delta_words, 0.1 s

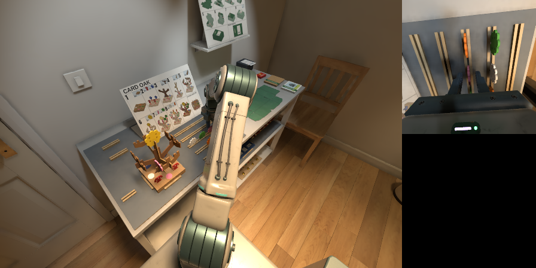R 55 641 706, 0 100 0, 70 0 -71, 30. Base. Camera 684, 0 70 71, 100 0 0

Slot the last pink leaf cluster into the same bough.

R right 0 close 30
